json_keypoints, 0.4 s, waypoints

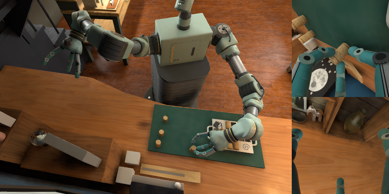R 202 -617 267, 69 -53 -49, -61 -79 -2, 142, tips 0 -82 147, 71 41 147, -71 41 147. L 609 -68 48, 3 -76 -65, -3 65 -76, 27, tips 0 26 147, 18 -10 148, -17 -9 148. Base. Camera 754 -289 849, -50 3 -87, 16 99 -5
{"right": {"points": [119.1, -554.1, 326.5, 251.8, -553.0, 268.6, 152.7, -681.3, 266.0], "thumb": [0.0, -81.8, 146.7], "index": [70.7, 40.8, 146.7], "middle": [-70.7, 40.8, 146.7]}, "left": {"points": [605.4, 22.2, 126.2, 608.2, -52.9, 29.6, 609.5, -83.9, 65.5], "thumb": [0.0, 26.1, 146.7], "index": [17.6, -9.7, 147.8], "middle": [-16.8, -9.0, 147.6]}, "base": [0.0, 0.0, 0.000]}

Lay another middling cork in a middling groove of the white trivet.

{"right": {"points": [119.1, -554.2, 326.5, 251.8, -553.0, 268.6, 152.8, -681.3, 266.0]}, "left": {"points": [592.2, 41.0, 161.8, 611.6, -34.5, 69.2, 603.7, -56.7, 91.2], "thumb": [0.0, 26.5, 146.7], "index": [7.9, -8.0, 144.1], "middle": [-7.0, -6.5, 143.8]}, "base": [-0.1, -0.2, 0.000]}
